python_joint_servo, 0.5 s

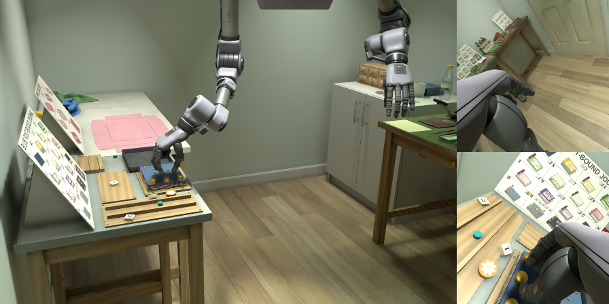R joints -13 1 81 -44 -54 83, 352 -369 68, 3 -7 -100, 49 -87 7, 25, tips 15 27 124, 22 66 125, 5 67 125, -11 40 66, -27 38 59. L joints -56 26 143 -1 -51 26, 217 314 266, 0 0 -100, -100 0 0, 96, tips 15 12 123, 26 -105 124, 5 -106 125, -16 -106 122, -40 -102 103. Torso joints 784. Base. Camera 1615 54 595, -93 -16 -33, -17 98 0
right.servo_j([-0.233, 0.013, 1.415, -0.773, -0.946, 1.453])
right.gripper.move(0.025)
right.move_thumb(0.015, 0.027, 0.124)
right.move_index(0.022, 0.066, 0.125)
right.move_middle(0.005, 0.067, 0.125)
right.move_ring(-0.011, 0.040, 0.066)
right.move_little(-0.027, 0.038, 0.059)
left.servo_j([-0.969, 0.448, 2.499, -0.024, -0.889, 0.462])
left.gripper.move(0.096)
left.move_thumb(0.015, 0.012, 0.123)
left.move_index(0.026, -0.105, 0.124)
left.move_middle(0.005, -0.106, 0.125)
left.move_ring(-0.016, -0.106, 0.122)
left.move_little(-0.040, -0.102, 0.103)
torso.move(0.784)
base.move(0.000, 0.000, 0.000)

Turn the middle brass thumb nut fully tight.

right.servo_j([-0.238, 0.024, 1.397, -0.775, -0.896, 1.437])
right.move_thumb(0.015, 0.026, 0.125)
right.move_index(0.022, 0.067, 0.126)
right.move_ring(-0.012, 0.040, 0.066)
right.move_little(-0.028, 0.037, 0.059)
left.servo_j([-0.969, 0.446, 2.498, -0.024, -0.889, 0.460])
